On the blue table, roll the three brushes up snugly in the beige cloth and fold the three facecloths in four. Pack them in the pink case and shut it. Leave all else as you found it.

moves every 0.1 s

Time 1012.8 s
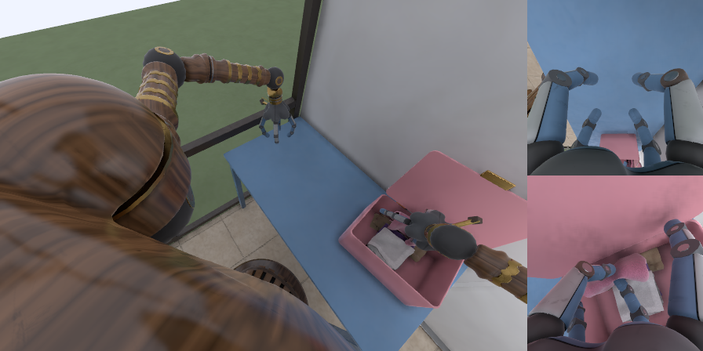C558 R646675303544580539465556425006t500488678i615500677m496513675r377500675e664579191 L519678425511598483513515598090t500555679i555500679m500445679r446500679e429570384 E535558

R490503499500501501500
R490503499500501502500
R491503496500502502500
R492503494499502503500
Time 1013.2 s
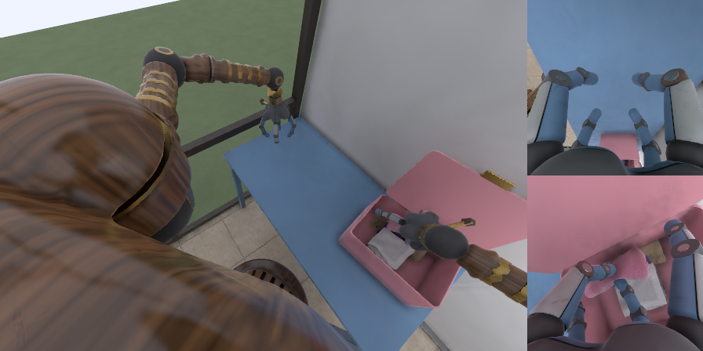C558 R643676303543582538462555426006t500488678i615500677m496513675r377500675e664582192 L519678425511598483513515598090t500555679i555500679m500445679r446500679e429570384 E535558

R492503493499502503500
R492503493499502503500
R492503493499502503500
R492503494499502503500
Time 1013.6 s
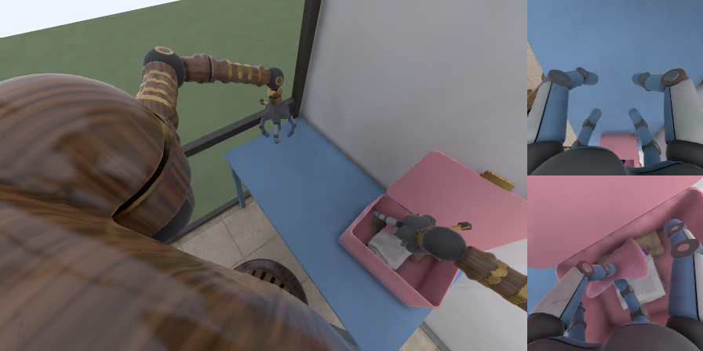C558 R639679300541584536457552426006t500488678i615500677m496513676r377500675e663584191 L519678425511598483513515598090t500555679i555500679m500445679r446500679e429570384 E535558

R493504493499502503500
R494505492498502504500
R495505492498502504500
R495504493498502503500
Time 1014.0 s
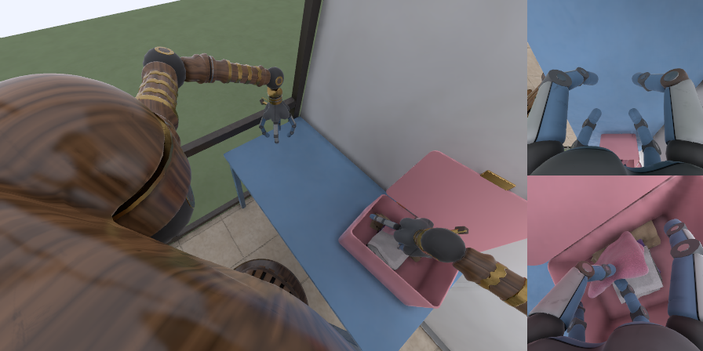C558 R637681297537587533452548426006t500488677i615500677m496514676r377500675e663586190 L519678425511598483513515598090t500555679i555500679m500445679r446500679e429570384 E535558

R495505493498502503500
R495504493499501503500
R497502495499501502500
hold
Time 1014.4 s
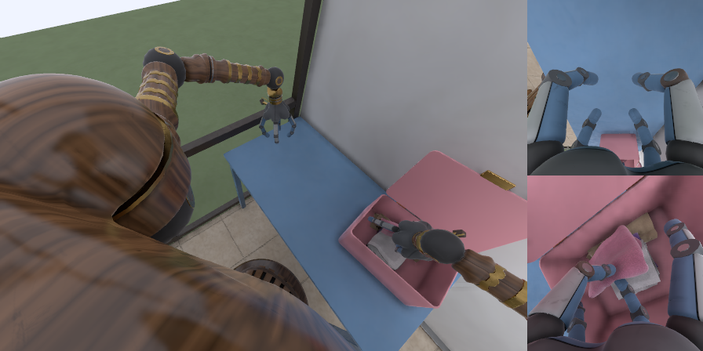C558 R635684295534589530449544426006t500488677i615500677m496514676r377500675e662587189 L519678425511598483513515598090t500555679i555500679m500445679r446500679e429570384 E535558

hold
R500498499
hold
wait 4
R497501496499500502500
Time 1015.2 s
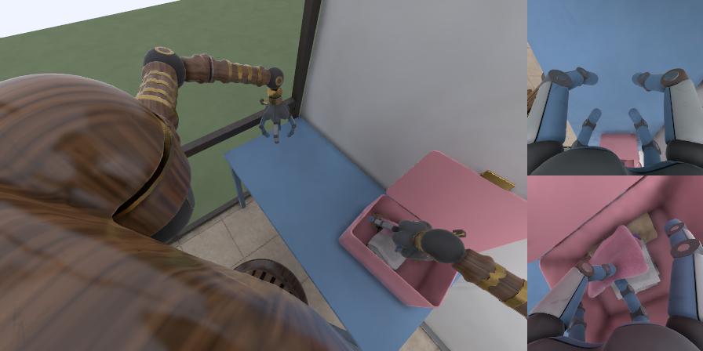C558 R635684294534589529449544426006t500488677i615500677m496514676r377500675e662587189 L519678425511598483513515598090t500555679i555500679m500445679r446500679e429570384 E535558

R495504493498501504500e500500501
R494504492498502504500e500501501
R494504492498501504500
R494505492497501504500
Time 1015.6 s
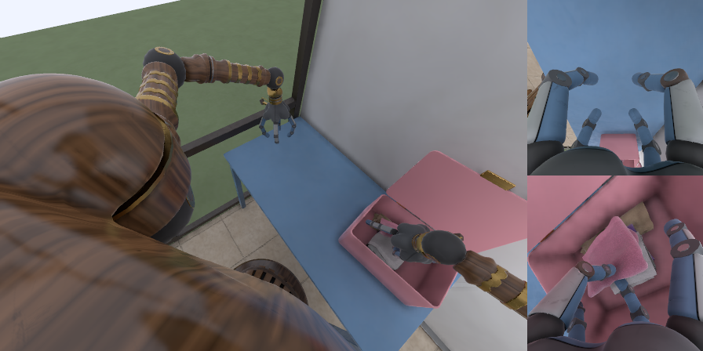C558 R632687291529592526445538426006t500488677i615500677m497514676r377500675e662587188 L519679425511598483513515598090t500555679i555500679m500445679r446500679e429570384 E535558

R495505492497502504500
R495505492496502505500
R496505492495502506500
R497506493495502507500
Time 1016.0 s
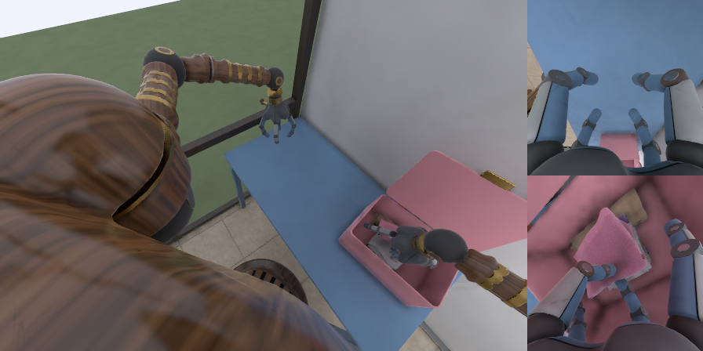C558 R630690288522596519440528425006t500489677i615500677m497514676r377500675e662587188 L519678425511598483513515598090t500555679i555500679m500445679r446500679e429570384 E535558

R497507494495502507500
R497507493495503507500
R497507493495502507500
R498507494495502507500
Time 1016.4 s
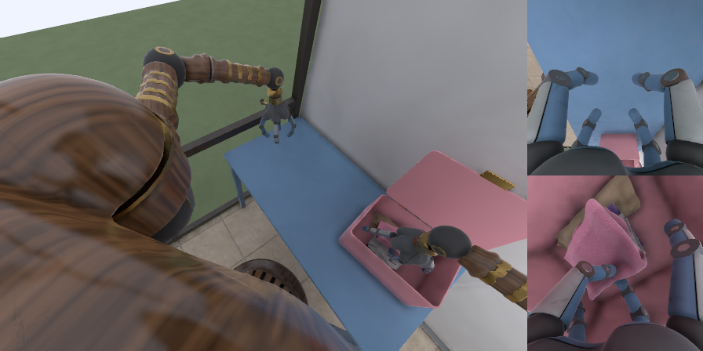C558 R629694285512599511435516426006t500489677i615500677m497515677r377500675e662587188 L519679425511598483513515598090t500555679i555500679m500445679r446500679e429570384 E535558

R498507495494502507500
R498508496494502507500
R499507496495502506500m503485491
R499503497497501504500
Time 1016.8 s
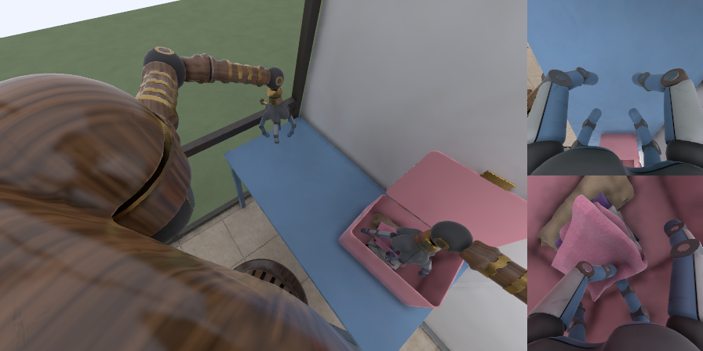C558 R628698283503600503432504427006t500489676i615500677m497515677r377500675e662588191 L519679425511598483513515598090t500555679i555500679m500445679r446500679e429570384 E535558

hold
R499499499
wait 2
L500498499
hold
R499498499499500501500t500507496i503500498m503487492r492500495
